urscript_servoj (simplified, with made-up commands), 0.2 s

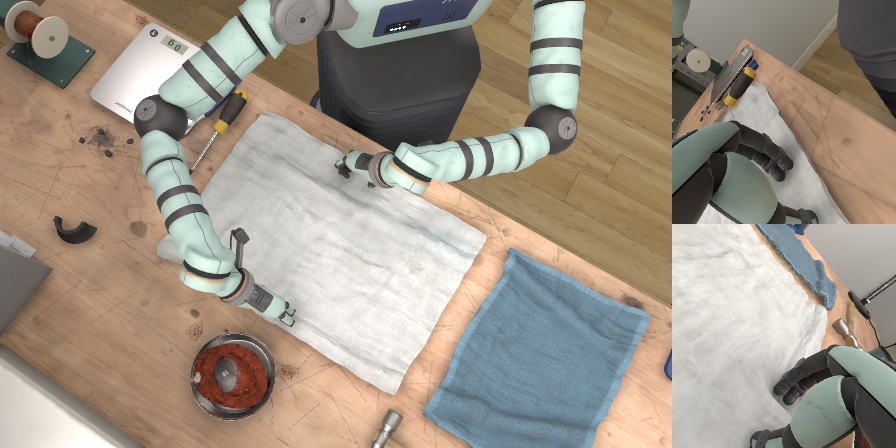R joints 41 73 -18 87 116 -77 -13, 565 -387 13, 0 0 -100, 71 71 0, 36, tips 13 14 105, 18 62 105, 4 62 105. L joints 82 8 -58 88 116 -92 -19, 346 -173 13, 2 -3 -100, 69 72 -1, 39, tips 12 -12 105, 17 -64 105, 4 -62 105. Torso joints 153. Camera 732 -307 1040, -28 6 -96, 23 97 0
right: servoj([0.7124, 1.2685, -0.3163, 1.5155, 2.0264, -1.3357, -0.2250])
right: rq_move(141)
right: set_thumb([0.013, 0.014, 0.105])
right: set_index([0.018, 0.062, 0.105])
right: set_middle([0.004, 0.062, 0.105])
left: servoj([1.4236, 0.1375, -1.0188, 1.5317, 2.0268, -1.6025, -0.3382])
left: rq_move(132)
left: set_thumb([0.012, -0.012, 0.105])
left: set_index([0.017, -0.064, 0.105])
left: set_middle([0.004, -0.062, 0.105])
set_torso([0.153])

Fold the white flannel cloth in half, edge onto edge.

right: servoj([0.7119, 1.2625, -0.3186, 1.5111, 2.0227, -1.3334, -0.2289])
right: rq_move(170)
right: set_thumb([0.013, 0.018, 0.105])
right: set_index([0.018, 0.057, 0.105])
right: set_middle([0.004, 0.057, 0.105])
left: servoj([1.4212, 0.1365, -1.0191, 1.5252, 2.0266, -1.6033, -0.3446])
left: rq_move(193)
left: set_thumb([0.013, -0.016, 0.105])
left: set_index([0.017, -0.059, 0.105])
left: set_middle([0.004, -0.057, 0.105])
